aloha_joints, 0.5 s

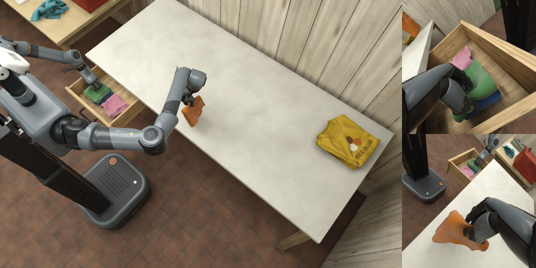R joints 65 75 -65 91 110 -77 -68, 567 -330 979, 1 -30 -95, -8 95 -30, 7, tips 17 37 122, 25 61 124, 6 60 124, -13 56 121. L joints 21 79 -71 84 -49 43 65, 370 349 721, 0 9 -100, -1 100 9, 36, tips 17 -21 123, 26 -73 125, 6 -73 125, -15 -73 121. Torso joints 684. Base. Camera 57 -928 2230, 30 32 -90, 67 -75 -4
[0.373, 1.382, -1.240, 1.469, -0.850, 0.758, 1.131, 0.37, 0.017, -0.021, 0.123, 0.026, -0.073, 0.125, 0.006, -0.073, 0.125, -0.015, -0.073, 0.121, 1.132, 1.317, -1.143, 1.592, 1.929, -1.346, -1.186, 0.07, 0.017, 0.037, 0.122, 0.025, 0.061, 0.124, 0.006, 0.060, 0.124, -0.013, 0.056, 0.121, 0.684, 0.000, 0.000, 0.000]

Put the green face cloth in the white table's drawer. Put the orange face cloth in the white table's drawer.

[0.382, 1.462, -1.222, 1.552, -0.847, 0.773, 1.166, 0.49, 0.017, -0.015, 0.123, 0.026, -0.079, 0.125, 0.006, -0.078, 0.125, -0.015, -0.078, 0.121, 1.132, 1.318, -1.143, 1.593, 1.929, -1.347, -1.186, 0.00, 0.019, 0.052, 0.117, 0.024, 0.051, 0.121, 0.006, 0.056, 0.122, -0.014, 0.056, 0.121, 0.684, 0.000, 0.000, 0.000]
